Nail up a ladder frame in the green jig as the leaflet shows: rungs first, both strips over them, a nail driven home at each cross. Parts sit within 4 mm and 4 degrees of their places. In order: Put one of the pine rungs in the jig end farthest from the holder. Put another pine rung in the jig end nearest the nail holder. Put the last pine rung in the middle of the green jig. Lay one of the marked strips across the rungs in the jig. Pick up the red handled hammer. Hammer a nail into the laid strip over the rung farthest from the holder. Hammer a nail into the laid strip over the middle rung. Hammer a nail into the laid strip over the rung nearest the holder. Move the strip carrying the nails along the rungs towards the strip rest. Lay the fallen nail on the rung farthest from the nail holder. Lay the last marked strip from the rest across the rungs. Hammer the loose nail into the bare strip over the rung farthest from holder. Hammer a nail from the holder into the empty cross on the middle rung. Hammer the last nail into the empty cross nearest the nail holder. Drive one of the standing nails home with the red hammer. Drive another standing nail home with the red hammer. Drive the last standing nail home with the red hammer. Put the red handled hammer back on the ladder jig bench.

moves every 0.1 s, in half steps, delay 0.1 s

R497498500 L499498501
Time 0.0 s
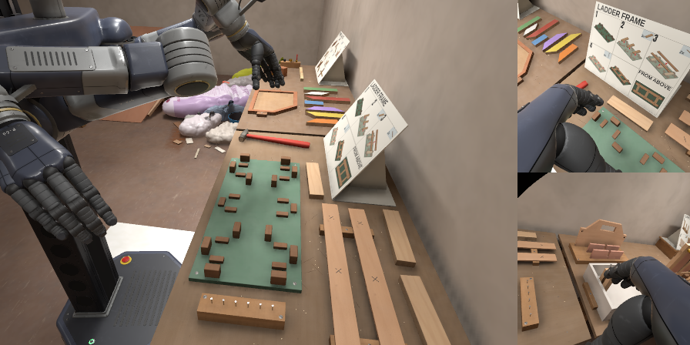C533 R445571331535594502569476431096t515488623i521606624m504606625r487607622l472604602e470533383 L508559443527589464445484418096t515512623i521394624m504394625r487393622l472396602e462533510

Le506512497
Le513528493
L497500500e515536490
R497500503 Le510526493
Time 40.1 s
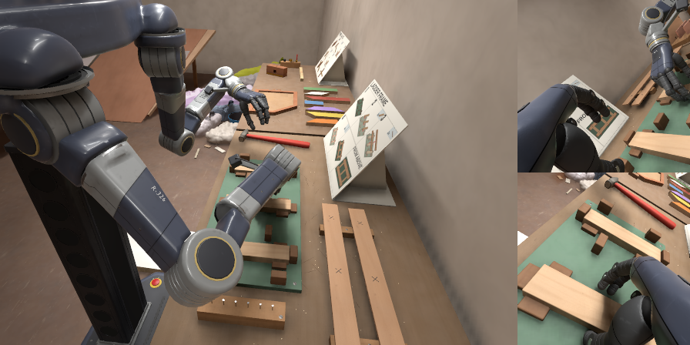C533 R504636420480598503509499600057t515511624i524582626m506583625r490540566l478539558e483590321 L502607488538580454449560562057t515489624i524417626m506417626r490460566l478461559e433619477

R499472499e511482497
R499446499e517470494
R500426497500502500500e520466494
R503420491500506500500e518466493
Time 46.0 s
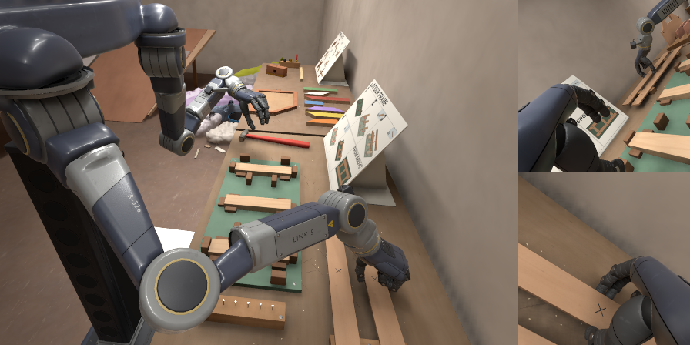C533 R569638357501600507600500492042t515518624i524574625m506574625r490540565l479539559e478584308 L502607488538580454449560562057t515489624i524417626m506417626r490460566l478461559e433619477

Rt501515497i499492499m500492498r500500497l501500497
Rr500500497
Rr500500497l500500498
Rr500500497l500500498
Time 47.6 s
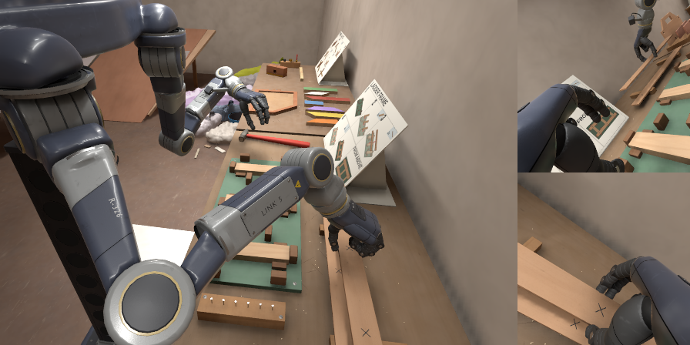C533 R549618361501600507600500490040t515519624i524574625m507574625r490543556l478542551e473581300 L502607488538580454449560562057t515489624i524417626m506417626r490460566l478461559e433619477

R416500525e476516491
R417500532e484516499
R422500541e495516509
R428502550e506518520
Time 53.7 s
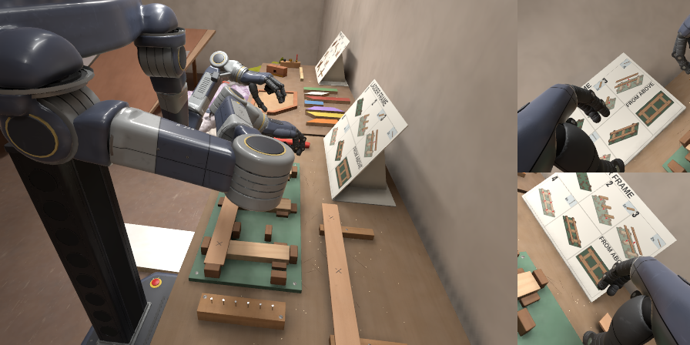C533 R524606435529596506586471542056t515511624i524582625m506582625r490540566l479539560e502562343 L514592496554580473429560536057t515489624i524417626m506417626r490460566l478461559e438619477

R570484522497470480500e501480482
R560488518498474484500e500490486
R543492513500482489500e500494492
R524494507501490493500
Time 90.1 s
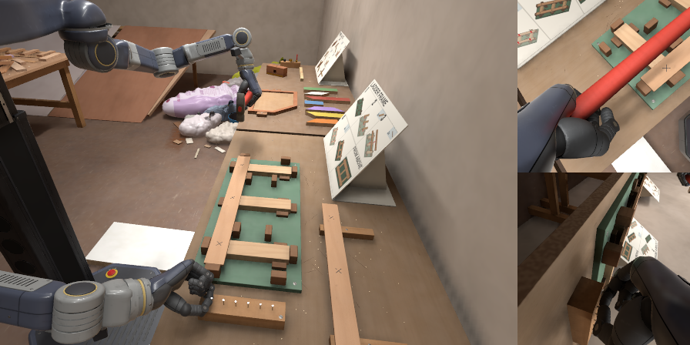C533 R483635339588547492510500600000t517539606i519552607m506543568r490540561l479540555e362611324 L486604513453588488415459531000t535435602i521458564m506460564r490464560l478466557e414570532

R499488499t501504498m500500497l500500498e503494489
R497490500t501505498m500500497r499501498l500501498e503496491
R497492500m500501498e503498494
Li500496493
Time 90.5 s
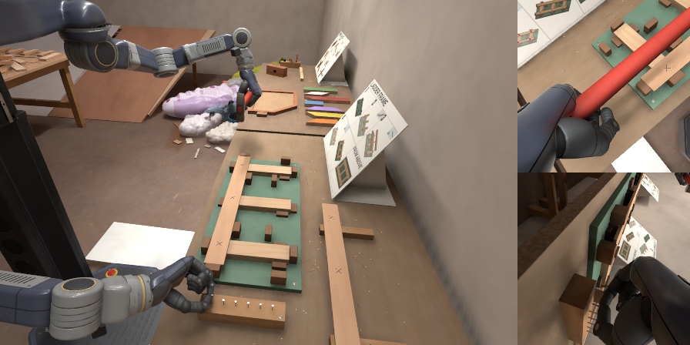C533 R483633339588547491510500600000t517540606i519552608m507544565r490541558l479540552e362609322 L486604513453588488415459531000t535435602i521458564m506460564r490464560l478466557e414570532

R499498499m500501499r500501499l500501499 Lm499493495
hold
hold
R497474500i501495497r500501499
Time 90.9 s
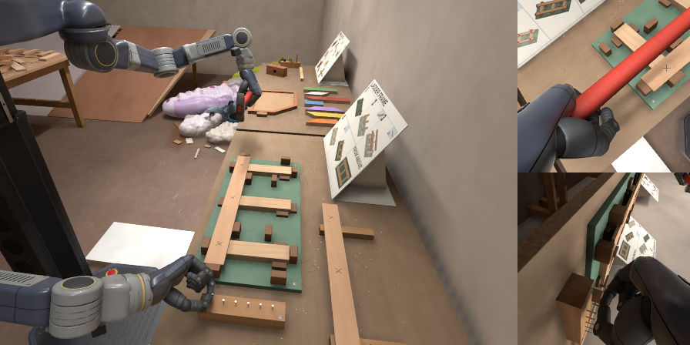C533 R484632339588547491510500600000t517540606i519552608m507545563r490542557l478541551e362609321 L486604513453588488415459532000t535435602i521458564m505460564r490464560l478466557e414570532

R497450503
R496446518501498499500
R497454538501496499500
R497472561501492496500 Lm500493495
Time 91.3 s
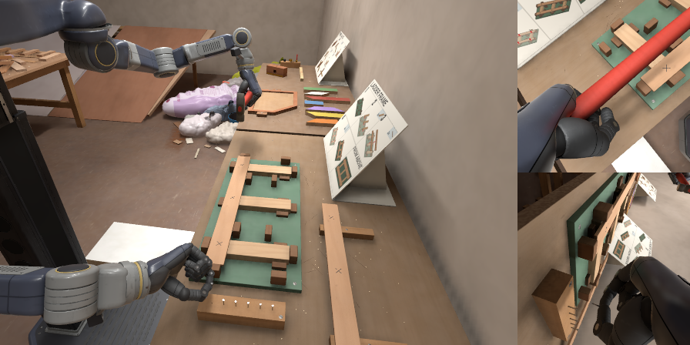C533 R483624341588547492509500600000t517540606i519552608m507545563r490543556l478542551e362608319 L486604513453588488415459531000t535435602i521458564m505460564r490464560l478466557e414570532

R498490578501490496500e513506507
R498498584501490496500e514508508
R498498584500490494500
R498498584500490494500
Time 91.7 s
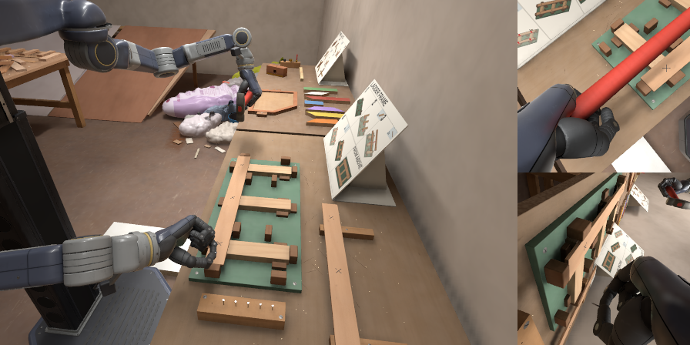C533 R484621357589545498502499600000t517540606i519551608m507545563r490543556l478542551e365608319 L486604513453588488415459531000t535435602i521458564m505460564r490464560l478466557e414570532

R498498584501490496500t500503499i500497499 Lr499493493
R495498584501490496500i500498499m500500502r500500502l500500501 Ll500493492
R496498582501492496500l500499502 Lm500493494
R498498584501490496500m500499503r500499502
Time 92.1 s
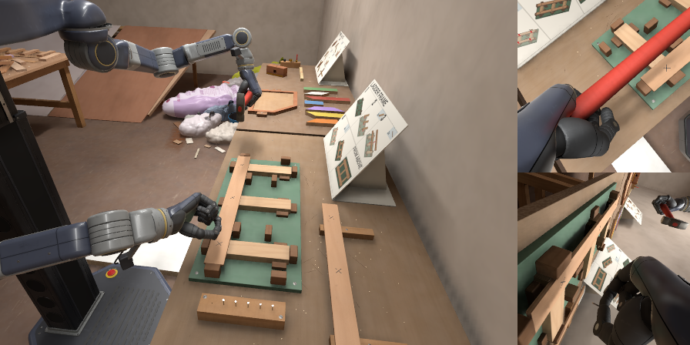C533 R484620377591542505495499600000t517540606i519551608m507545563r490542556l478542551e369612323 L486604513453588488415459531000t535435602i521458564m505460564r490464560l478466557e414570532

R498498584501490496500 Ll499493492
R496498582501490496500e525520540
R496498582501490496500e524520548
R498498581501490496500e525518546
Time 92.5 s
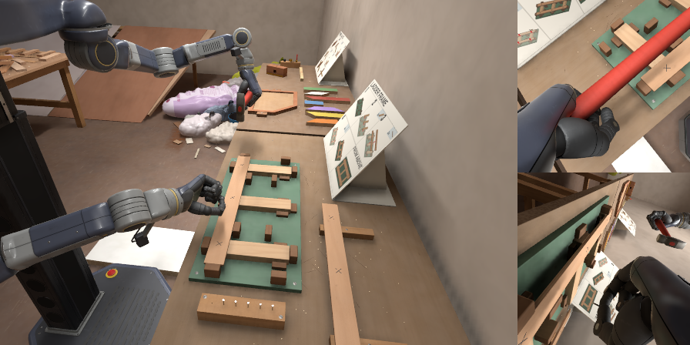C533 R484620396591539512488498599000t517540606i519552608m507544566r490542558l478541553e375616331 L486604513453588488415459532000t535435602i520458564m505460564r490464560l478466557e414570532

R496498582501490496500 Lm501493495
R496498582501490496500i501497498r500500501l501500501 Li501495493
R498498581503490494500t501504498i501496498m500501500r500501500l501500500 Lm500493495
R498498581503492494500t501504497i501496497m500501499r500501499
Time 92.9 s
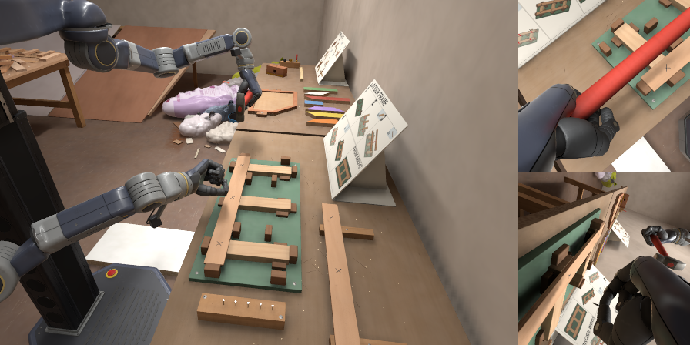C533 R484620415591536519480498598000t517540606i519552608m507544566r490541559l478541553e382619340 L486604513453588488415459532000t535435602i521458564m506460564r490464560l478466557e414570532

R498498581500492494500t501505497i501495497m500501498r500501498l500501498
R496498582500490494500m500500498
R498496584503490494500t501506497m500500498r499501498
R499496582503490494500
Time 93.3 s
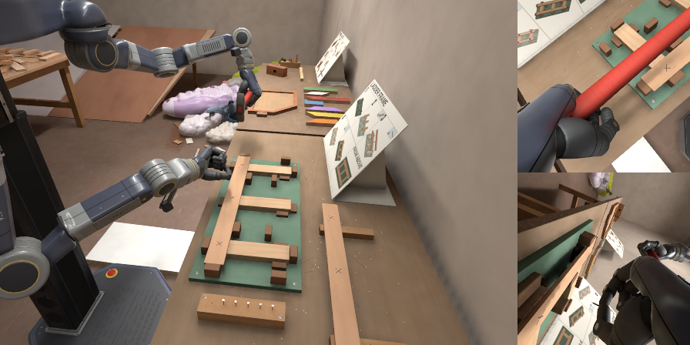C533 R485620434591533525474499596000t518540606i520551608m507545564r490543557l478541552e393618343 L486604513453588488415459532000t535435602i521458564m506460564r490464560l478466557e414570532

R498496581501490496500t500506496 Lr499493494
R498496581501490496500
R500496581503490494500
R504506571504492490500 Li500495493l498493492
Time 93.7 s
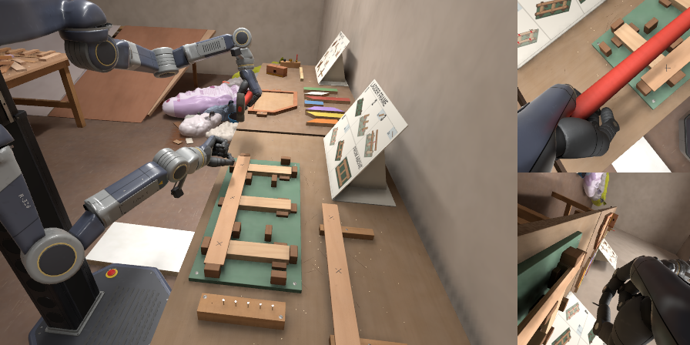C533 R485620453590530532467499594000t518540606i520552608m507545563r489543556l478542551e406615349 L486604513453588488415459532000t535435602i521458564m506460564r490464560l478466557e414570532

R510516556504494487500
R515524534505496486500
R517526514507498487500 Ll499493492
R516526504507498487500 Lr499493493
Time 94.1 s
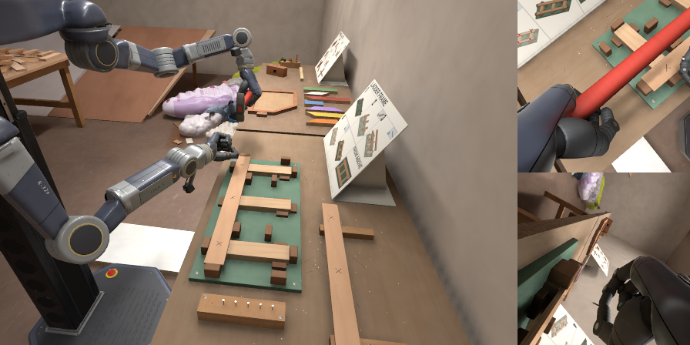C533 R487623466590522537462500593000t518540606i520552608m507545563r489543556l478542551e415612355 L486604513453588488415459532000t535435602i520458564m506460564r490464560l478466557e414570532

R513522501505500489500t500504498i500496498
R507512498t500502499i500498499m500500501
Rt500502498m500500502r500499502l501499501
Rl501499502
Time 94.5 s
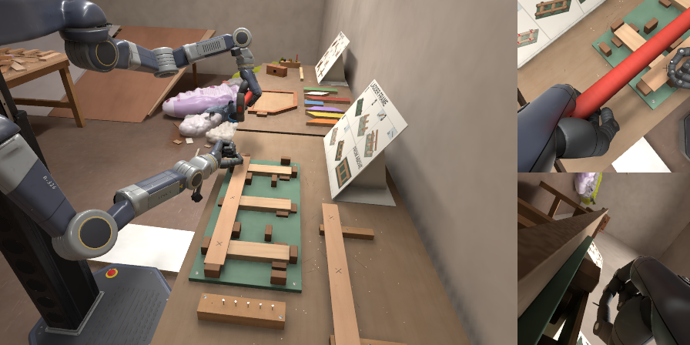C533 R490628467592514538462499592000t517540606i520552608m507545563r489543556l478542551e419610355 L486604513453588488415459532000t535435602i520458564m506460564r490464560l478466557e414570532

Rm500500502r500499502 Lm499493495
R499498499 Ll499493491
R499504501500500497500 Lr500493493
R499508501500500494500 Lm500493495
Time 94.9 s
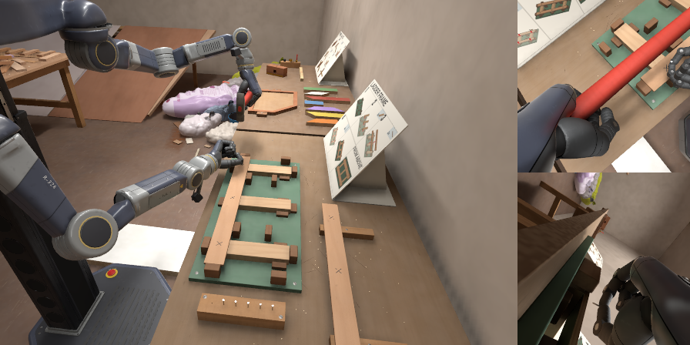C533 R490628467592514538462499592000t518540606i520551608m507545566r490542559l479541553e419609355 L486604513453588488415459532000t535435602i520458564m505460564r490464560l478466557e414570532

R500508500500500494500
R500508500501500496500 Li501496493
R499506499
hold
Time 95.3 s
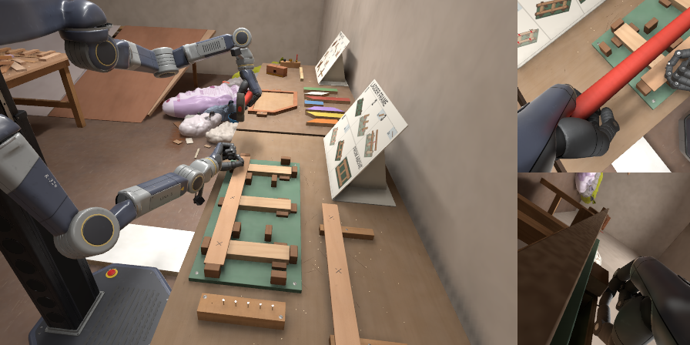C533 R491630468592511538462500592000t518540606i520551608m507545566r490542559l479541553e419609356 L486604513453588488415459532000t535435602i521458564m505460564r491464560l478466557e414570532

R497502497 Lm500493495
R497504497
hold
R499504499
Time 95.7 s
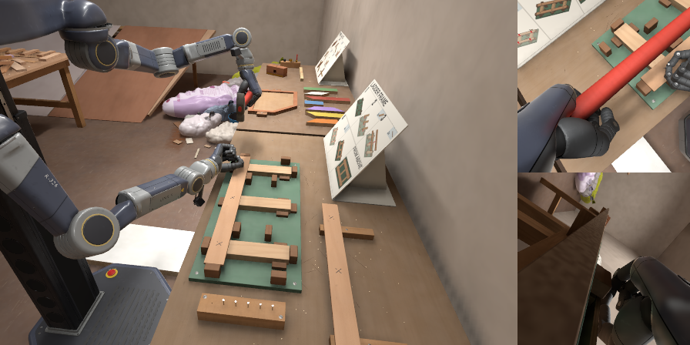C533 R491631467592510538462500592000t517540606i520551608m507545566r490542559l479541553e419609356 L486604513453588488415459532000t535435602i521458564m505460564r491464560l478466557e414570532

R499504499 Lr499493493
R497504497t501504498
R497504497i500497498
R497504497t501505498i500496498m500500499r500501499l500501499 Li500495493
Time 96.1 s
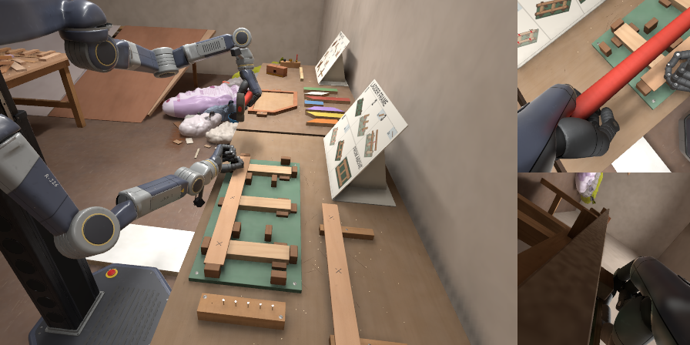C533 R491632467592510538462500592000t517540606i520552608m507545566r490542559l479541553e419609356 L486604513453588488415459532000t535435602i521458564m505460564r490464560l478466557e414570532

Rt501505497i501495497m500500498r500501498
R497504497t501506497m500500497r500501498l500501498 Lr499493494
hold
R499504499t502506497i501494496r500500499
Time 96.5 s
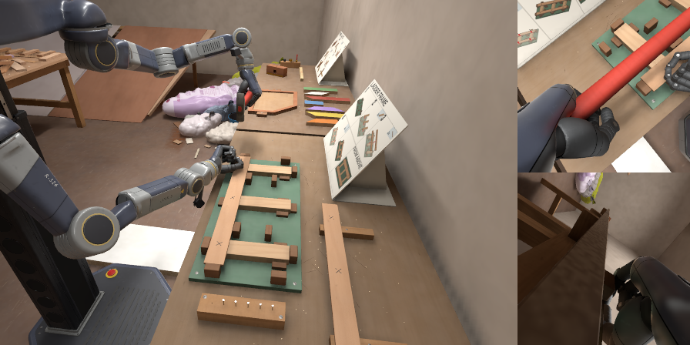C533 R491632467592510538462500592000t516541606i520552608m507545564r490543557l478542552e419609356 L486604513453588488415459532000t535435602i521458564m505460564r490464560l478466557e414570532

R499504499 Ll500493491
R497506497
hold
hold
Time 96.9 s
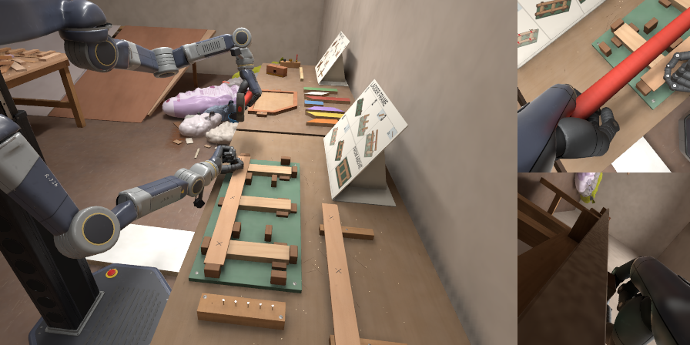C533 R491633468592510538462500592000t517541606i521552608m507545563r490543556l478542551e419609356 L486604513453588488415459532000t535435602i521458564m505460564r490464560l479466557e414570532

Lr499493493l499493492
hold
hold
R498506496
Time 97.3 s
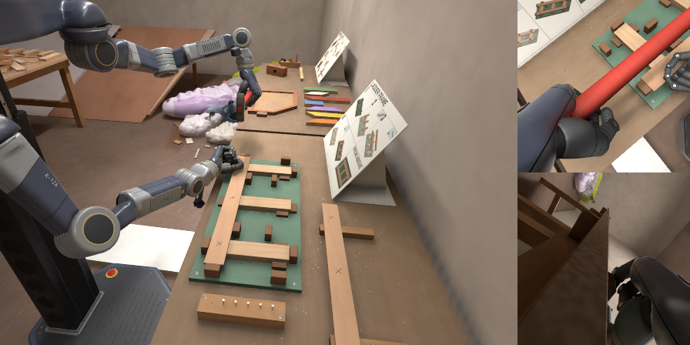C533 R491633468592510538462500593000t517541606i521552608m507545563r490543556l478542551e419609356 L486604513453588488415459532000t535435602i520458564m505460564r490464560l478466557e414570532

hold
R500508494
R498508493
hold
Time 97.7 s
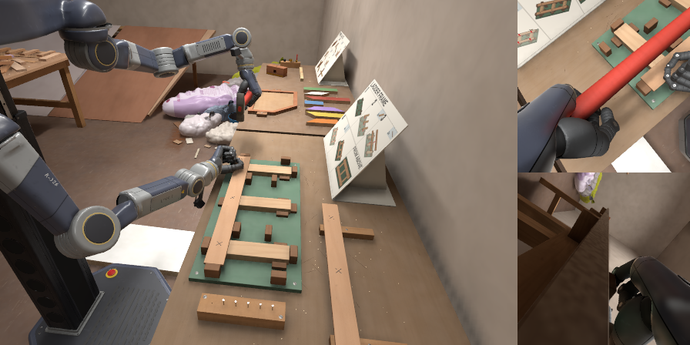C533 R491633467592510538462500592000t517541606i521552608m507545563r490543556l478542551e420609356 L486604513453588488415459532000t535435602i520458564m505460564r490464560l478466557e414570532

R500508494 Ll499493492
hold
Li501496493
hold
hold
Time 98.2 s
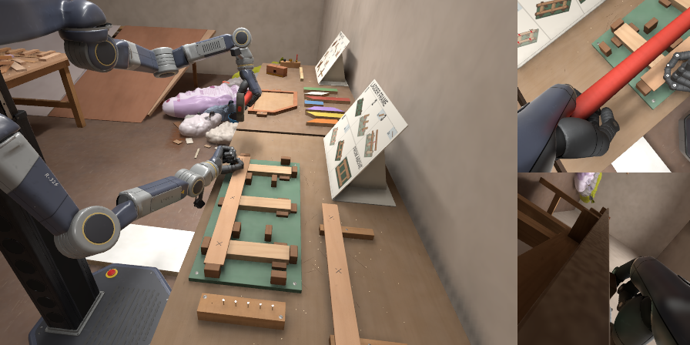C533 R491633467592510538462499592000t517541606i521552608m507545563r490543556l478542551e420609356 L486604513453588488415459532000t535435602i521458564m505460564r490464560l478466557e414570532

R498504496
R497500497
Lm501493495
R497498497501500499500
hold
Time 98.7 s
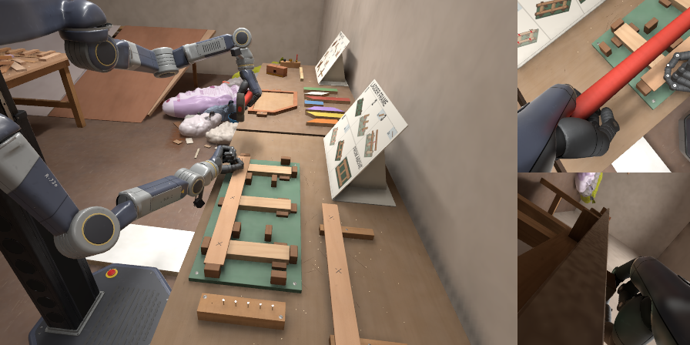C533 R491633467592511538462500593000t517541606i521552608m507545563r490543556l478542551e419609356 L486604513453588488415459532000t535435602i521458564m506460564r490464560l478466557e414570532

Li500496493
Lm500493494
Lm499493494
Lr500493493
hold
Lm500493495l498493492
R499498499504498501500
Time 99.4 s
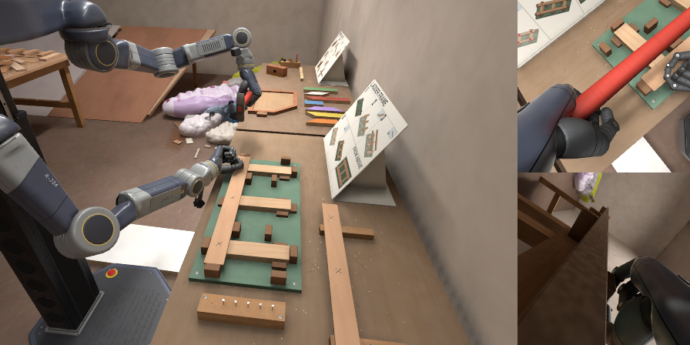C533 R491632467592510538462499593000t517541606i521552608m507545563r490543556l478542551e419609356 L486604513453588488415459532000t535435602i521458564m505460564r491464560l478466557e414570532

R498498496511498503500
R498498496514500503500 Ll499493492
R498498496514500503500
R497498497511500503500
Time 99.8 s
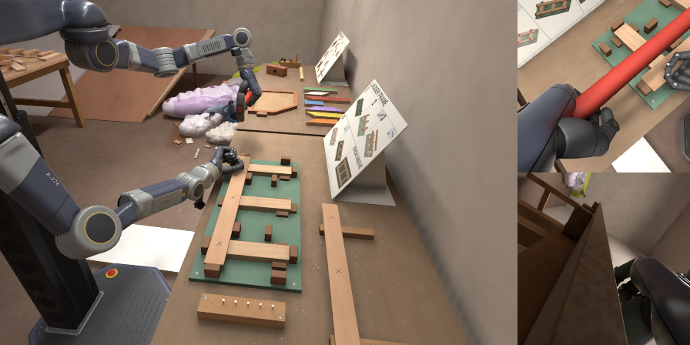C533 R491633467592509539462491592000t517541606i521552608m507545563r490543556l478542551e420608356 L486604513453588488415459532000t535435602i521458564m506460564r491464560l478466557e414570532

R497498497510500501500 Lr499493494
Rt502504498e510494501 Ll499493491
Rt501502499i499496497
Ri499496498m500500502r500500501l501499501
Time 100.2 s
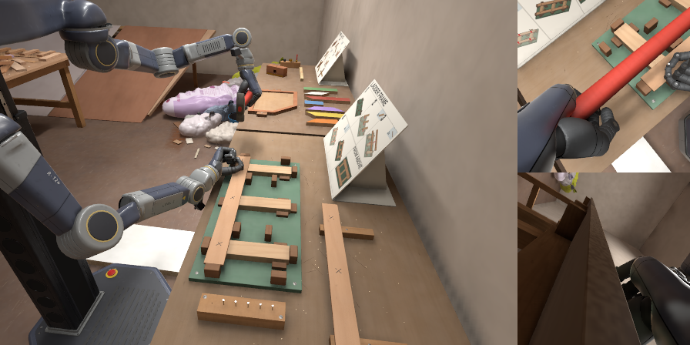C533 R491633467592508539462485591000t517541606i521552608m507545563r490543556l478542551e421608356 L486604513453588488415459532000t535435602i521458564m506460564r490464560l478466557e414570532

Rr500499502l501499502
Ri500497498m500500503 Li500495493
Lr499493493
Rr500500501l500500501 L498496496
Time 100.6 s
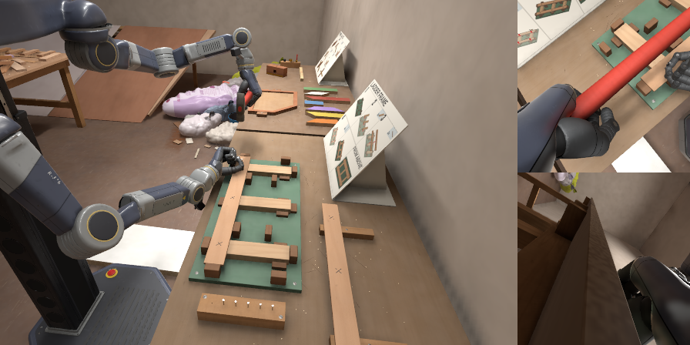C533 R491632467592508539462485591000t517540606i519552608m507544566r490542558l479541553e422608356 L486604513453588488415459532000t535435602i520458564m506460564r490464560l478466557e414570532

L501496493496498499500
L503496489
L501496490
L500496494
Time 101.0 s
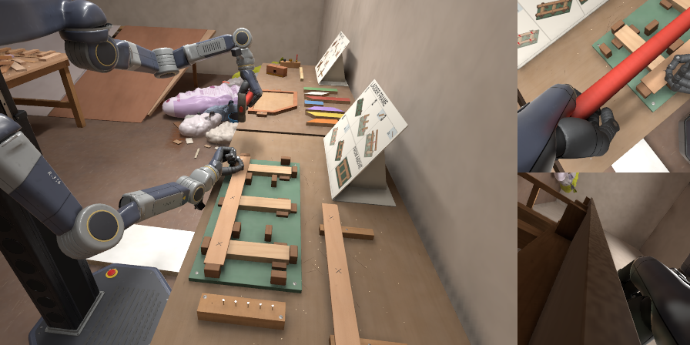C533 R491632467592508539462486591000t517540606i519552608m507545566r490542559l478541554e422608356 L486604512453588487414459531000t535435602i520458564m506460564r490464560l478466557e414570532

hold
hold
L498602493534500496500e486530495
L498708487571498496500i501496493e483564481
L495666485555500494500e491554480
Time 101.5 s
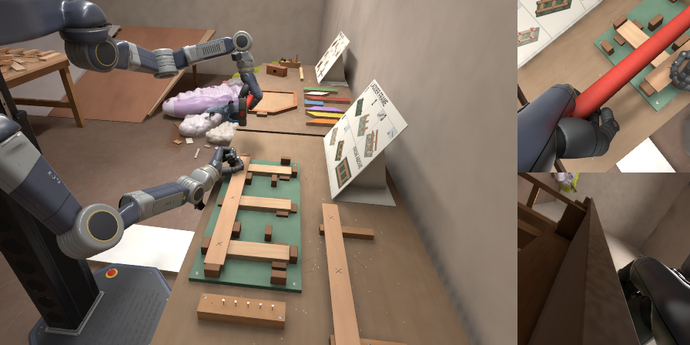C533 R491632467592508539462486591000t517540606i519552608m507545566r490542559l478541554e422608356 L487613512454589497414457526000t535435602i520458564m506460564r490464560l478466557e413572531

L498468496489502497500e497494503
Ri501496498 L495322509441502504500i501494496e512442520
Rt500504498r500500499 L499386504467502499500
Rt500503499 L497580492530502495500
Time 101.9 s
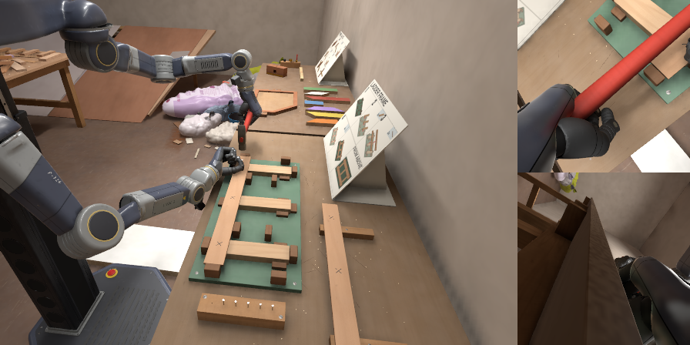C533 R491632467592508539462485591000t518540606i519552608m507545566r490542559l478541554e422607356 L487615512454589497414456525000t535435602i521459562m505460564r490464560l478466557e413573531

L495692485564500497500e497562475
L500554492518502498500i500494496e500512494
Rt498504498i500497498 L499362507453502502500i500494496m499492497l500494490e505454518
Rt500504498i500496498 L496300510438500504500i500494496e519434521
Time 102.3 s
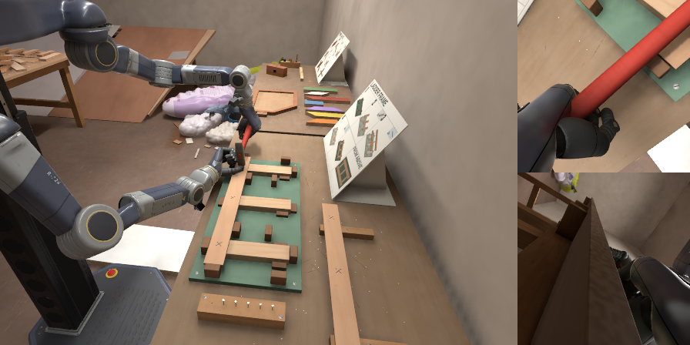C533 R491633467592508539462485591000t518540607i520552608m507545566r490542559l478541554e421608356 L487631511456589513413454518000t535435602i521459562m505460564r490463560l478465558e412578529

Rm500500499l500500499 L496366502458502501500l500494490
Rt501503498i501497498 L497452497i501495496
Rm500499500l501500500 Lm500494495r500493493
Rr500500501 Li501495496
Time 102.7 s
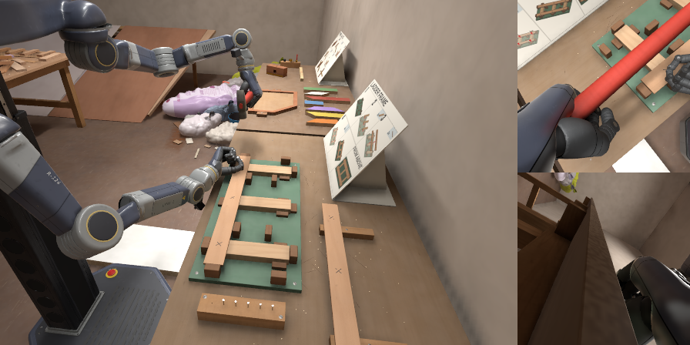C533 R491632467592508539462486591000t517540606i519551608m507545566r490542558l478541553e422608355 L486604512454588488414459531000t535435602i520458563m505459564r490463560l478465558e414569532

Rm500500501 Lm501494495l500494489
hold
L496492502500500503500
L492490506504500510500
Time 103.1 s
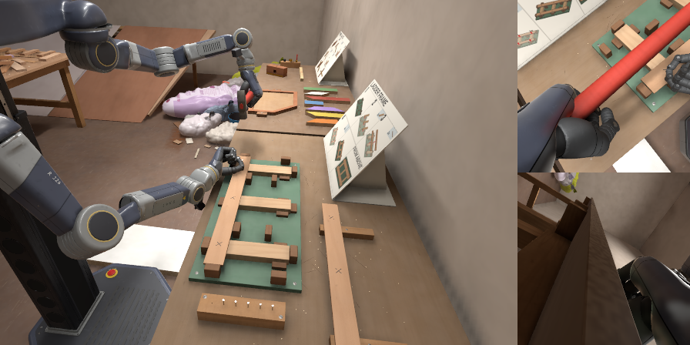C533 R491632467592508539462486591000t518540606i520551608m507544566r490542559l479541553e422608355 L486604512453588488414458530000t535435602i521458563m505459564r490463560l478466557e414569532

L490488507509498514500m500494495
L492488506510498512500
L493490504504500507500m500495495
hold
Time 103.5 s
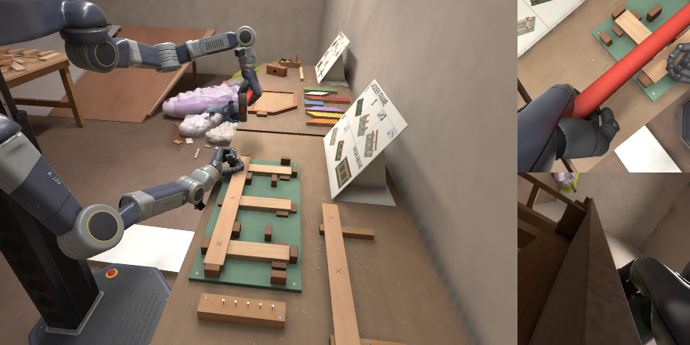C533 R491632467592508539462486591000t518540606i520551608m507544567r490542559l479541553e422608355 L485602514446584495418449526000t535435602i521458563m506459564r490463560l478466557e417565532

L499496499497500500500r499493493
hold
Li500496496
L496530496507500498500
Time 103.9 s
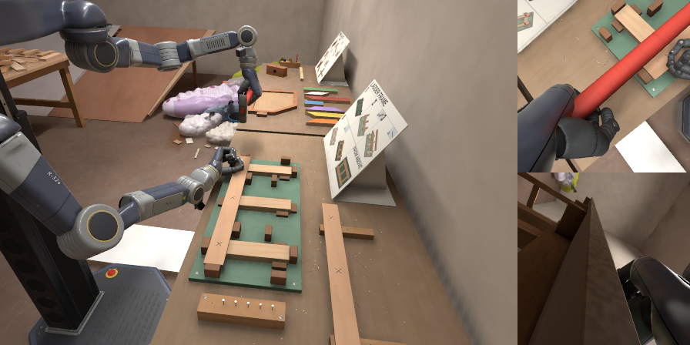C533 R491632467592508539462486591000t518540606i520551608m507544567r490542559l479541553e422608355 L485602514444583496419447525000t535435602i521458563m506459564r490463560l478466557e418564532

L496634490542500496500m500495496e490546490
L495722482572500494500e495574476
L497598486530502495500e497534489
L499384501460502501500i501495497e497464514
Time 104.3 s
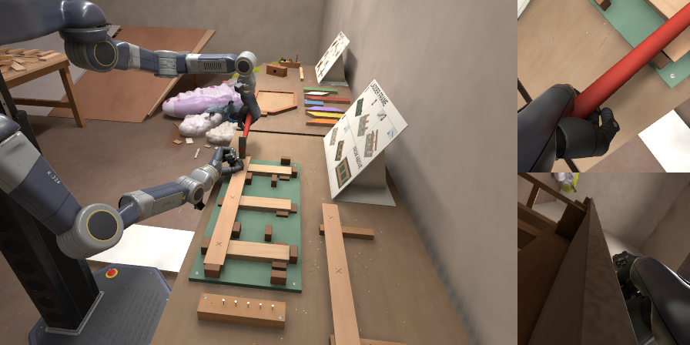C533 R491633467592508539462486591000t518540606i520551608m507544567r490542559l479541553e422608356 L484629514446581521418443507000t535435602i520458563m506460563r490464560l478466558e417573529

L498296517436500503500r500493493e509430520
L497358503453502500500r500493493l499493490
Rt500503499 L497450497
Ri500498499 Li500497496m500497495
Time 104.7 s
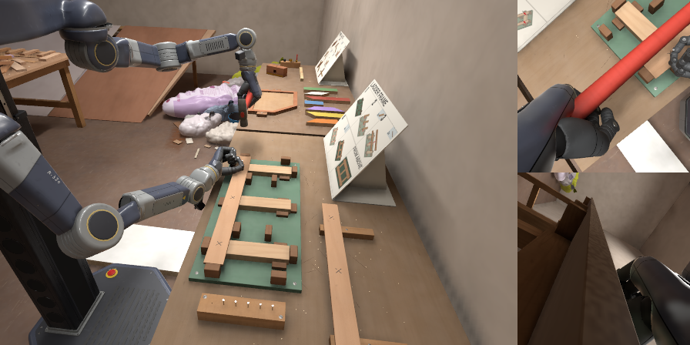C533 R491632467592508539462486591000t518540606i520551607m507544567r490542559l479541553e422607356 L484603514445584496419448525000t535435602i521457564m506458565r490463561l479466557e417564532

hold
Lr499493492
Li501498495
Ll499493491
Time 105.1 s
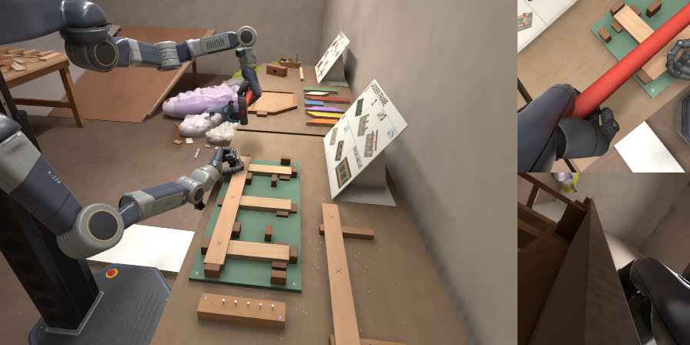C533 R491632467592508539462486591000t518540606i519551607m507544567r490542559l479541553e422607356 L484602514444583496419447525000t535435602i521457564m506459565r490463561l479466557e418564532

R493496496t500501499i500500499m500500502r500499502l501500502 Lm500498495
R487492493t500498500i499504500m500501503r500499504l501499504
R479482491497502503500t500496500i499507500m500499507r500499505l500499503
R473472488494502506500t500496500r500499505l499500503 Li500498496m500498495
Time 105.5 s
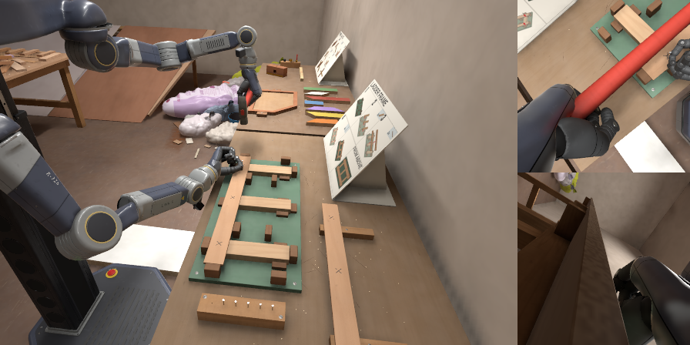C533 R490632466592508539462485591000t518539606i519553607m507544568r490541561l479540556e420608355 L484602514444583496419447525000t535435602i521457564m506459564r490463561l478466557e418564532

R477464492492504509500r500500502l500500502
R489460500489508512500r500500501 Lr500493491
R492460503485508513500
R493466499483508515500r500500501l500499501e446526554 Li500499495
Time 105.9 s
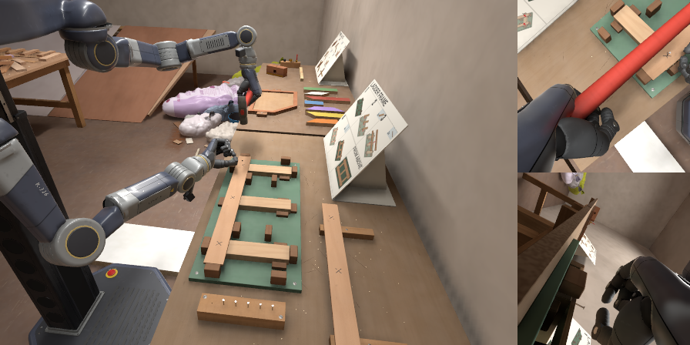C533 R486625465592516535466489593000t517536606i518558608m507543574r490540565l479540559e410614355 L484602514444583496419447525000t535435602i521457564m506459564r490463561l478466557e418564532

R497468489482510516500e468512542 L497496494
R499470463485512516500e476508522 L495494470494500500500m499498495
R497474436489512514500 L492492442494502503500r499493492
R498486412493512510500 L488490417496502504500
